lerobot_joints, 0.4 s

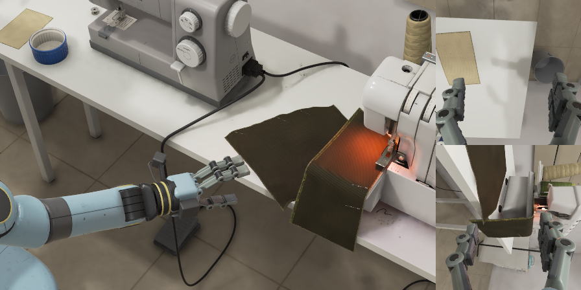R joints -29 44 80 96 32 54, 355 -658 827, 83 -52 -21, 18 -12 98, 80. L joints 26 0 88 0 -113 0, 501 241 878, 0 0 -100, 0 100 0, 104. Torso joints 506. Camera -373 -1149 1935, 53 39 -75, 57 -82 -3
{"right_j1.pos": -28.9, "right_j2.pos": 44.4, "right_j3.pos": 80.3, "right_j4.pos": 95.9, "right_j5.pos": 32.3, "right_j6.pos": 53.7, "right_grip.pos": 77, "left_j1.pos": 26.1, "left_j2.pos": -0.1, "left_j3.pos": 88.2, "left_j4.pos": -0.1, "left_j5.pos": -113.4, "left_j6.pos": 0.0, "left_grip.pos": 100, "t1.pos": 505.8}

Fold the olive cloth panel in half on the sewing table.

{"right_j1.pos": -29.4, "right_j2.pos": 45.2, "right_j3.pos": 81.4, "right_j4.pos": 97.1, "right_j5.pos": 33.0, "right_j6.pos": 53.4, "right_grip.pos": 77, "left_j1.pos": 26.4, "left_j2.pos": 0.0, "left_j3.pos": 89.6, "left_j4.pos": 0.0, "left_j5.pos": -114.2, "left_j6.pos": 0.0, "left_grip.pos": 100, "t1.pos": 464.2}
